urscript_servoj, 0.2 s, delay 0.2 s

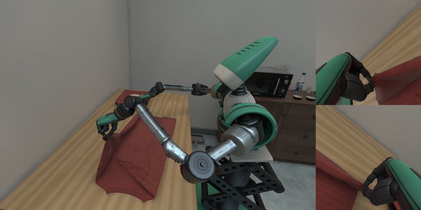R joints 77 52 -60 95 45 -65 43, 665 -243 867, 14 0 -99, 99 -1 14, 0, tips 15 40 123, 17 55 125, 7 45 63, -10 43 56, -22 42 51. L joints 80 47 -42 90 46 -82 25, 670 300 984, 13 10 -99, -99 0 -13, 0, tips 15 -40 122, 16 -55 124, 6 -45 62, -10 -43 56, -22 -42 51. Torso joints 164. Base. Camera 343 873 1434, 16 -89 -42, -98 -19 4
servoj([1.3415, 0.9044, -1.0481, 1.6661, 0.7938, -1.1315, 0.7422]) # right
rq_move(255) # right
set_thumb([0.015, 0.040, 0.123]) # right
set_index([0.017, 0.055, 0.125]) # right
set_middle([0.007, 0.045, 0.063]) # right
set_ring([-0.010, 0.043, 0.056]) # right
set_little([-0.022, 0.042, 0.051]) # right
servoj([1.3953, 0.8281, -0.7262, 1.5746, 0.8107, -1.4370, 0.4322]) # left
rq_move(255) # left
set_thumb([0.015, -0.040, 0.122]) # left
set_index([0.016, -0.055, 0.124]) # left
set_middle([0.006, -0.045, 0.062]) # left
set_ring([-0.010, -0.043, 0.056]) # left
set_little([-0.022, -0.042, 0.051]) # left
set_torso([0.164])
set_base([0.000, 0.000, 0.0000])

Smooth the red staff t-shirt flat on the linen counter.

servoj([1.3676, 0.8356, -1.0484, 1.5509, 0.7945, -1.1102, 0.6907]) # right
set_thumb([0.016, 0.049, 0.120]) # right
set_index([0.018, 0.046, 0.121]) # right
set_little([-0.021, 0.042, 0.051]) # right
servoj([1.4360, 0.7612, -0.7448, 1.4568, 0.7833, -1.4054, 0.3895]) # left
set_thumb([0.017, -0.046, 0.120]) # left
set_index([0.017, -0.048, 0.121]) # left
set_middle([0.006, -0.045, 0.063]) # left
set_little([-0.021, -0.041, 0.051]) # left
set_base([-0.024, 0.000, -0.0008])
